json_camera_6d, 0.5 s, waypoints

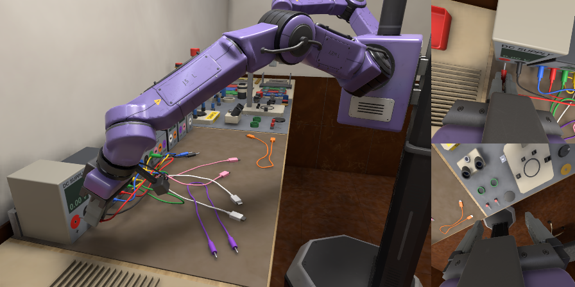R 258 -337 1258, 0 93 37, 54 -31 78, 94. L -234 140 591, -45 78 44, 26 -36 90, 10. Base. Camera 412, 0 -93 -37
{"right": {"position": [0.258, -0.337, 1.258], "rotation": [-0.841, -0.197, 0.504, 0.541, -0.309, 0.782], "gripper": 0.094}, "left": {"position": [-0.234, 0.140, 0.591], "rotation": [-0.854, -0.519, 0.037, 0.256, -0.358, 0.898], "gripper": 0.010}, "base": [0.000, 0.000, 0.000]}

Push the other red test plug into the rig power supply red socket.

{"right": {"position": [0.258, -0.337, 1.259], "rotation": [-0.841, -0.197, 0.504, 0.541, -0.309, 0.782], "gripper": 0.094}, "left": {"position": [-0.237, 0.151, 0.593], "rotation": [-0.852, -0.523, 0.036, 0.256, -0.354, 0.900], "gripper": 0.000}, "base": [0.000, 0.000, 0.000]}
